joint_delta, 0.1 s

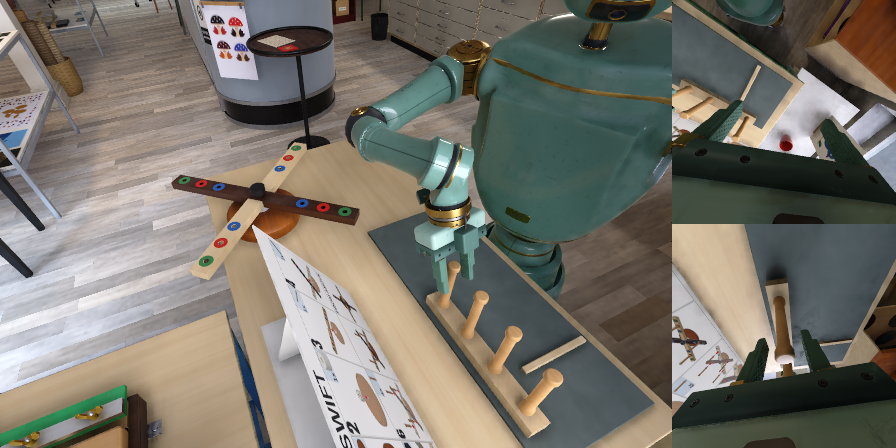R joints 90 15 -71 92 -134 105 144, 522 33 120, 7 33 -94, -97 23 1, 46. L joints 147 65 -108 112 164 -131 95, 421 326 278, 0 0 -100, 0 100 0, 110. Torso joints 241. Base. Camera 918 186 625, -48 -55 -69, -72 69 -5

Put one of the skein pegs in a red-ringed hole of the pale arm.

R499500500501500500501460 B500500500
